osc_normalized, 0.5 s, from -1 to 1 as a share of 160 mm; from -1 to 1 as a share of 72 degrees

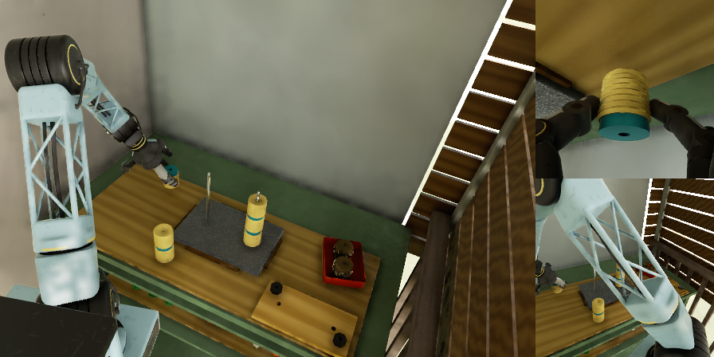R 750 44 99, 29 -44 -85, 84 54 0, 50, tips 0 -38 176, 30 105 171, 0 35 178, -30 105 171. Camera -344 -345 1062, 77 3 -64, 13 -98 12

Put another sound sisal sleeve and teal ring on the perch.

[-0.268, -0.338, 0.600, 0.000, 0.004, -0.086, 0.54, 0.000, 0.000, 0.000, 0.000, -0.042, 0.018, 0.000, 0.000, 0.000, 0.000, -0.036, 0.017]
